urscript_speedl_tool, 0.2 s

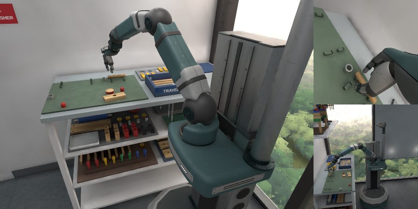R -279 375 1099, 2 100 1, -62 0 78, 20, tips 15 22 124, 16 71 126, 6 43 74. Base. Camera 460, 0 49 87, 100 -1 0

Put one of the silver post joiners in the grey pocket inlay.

speedl(in_tool([0.105, 0.097, 0.072, 0.01, 0.05, -0.06]), a=5)
rq_move(203)
set_thumb([0.000, 0.000, 0.000])
set_index([0.000, 0.000, 0.000])
set_middle([0.000, 0.000, 0.000])
set_base([0.000, 0.000, 0.00])
